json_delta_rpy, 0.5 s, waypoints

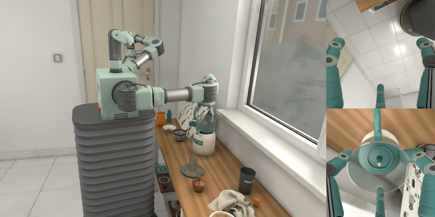R 563 -11 232, 1 0 -100, -2 100 0, 113, tips 0 -68 148, 55 30 147, -55 30 147. L 222 564 466, 0 0 -100, 0 -100 0, 142, tips 0 82 147, 71 -41 147, -71 -41 147. Base. Camera -133 -1144 740, 32 89 -32, 94 -34 2

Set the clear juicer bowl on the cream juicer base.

{"right": {"position": {"x": 0.0, "y": 0.0, "z": -2.0}, "rotation": {"roll": -0.4, "pitch": -0.1, "yaw": -0.1}, "grip": 0.87, "thumb": {"thumb_x": 0.0, "thumb_y": -7.0, "thumb_z": -0.5}, "index": {"index_x": 6.9, "index_y": 4.6, "index_z": -0.1}, "middle": {"middle_x": -6.2, "middle_y": 4.1, "middle_z": -0.2}}, "left": {"position": {"x": 0.1, "y": -0.6, "z": 0.2}, "rotation": {"roll": 0.1, "pitch": -0.1, "yaw": 0.0}}, "base": {"forward": -0.4, "left": -0.3, "turn_left": 0.0}}
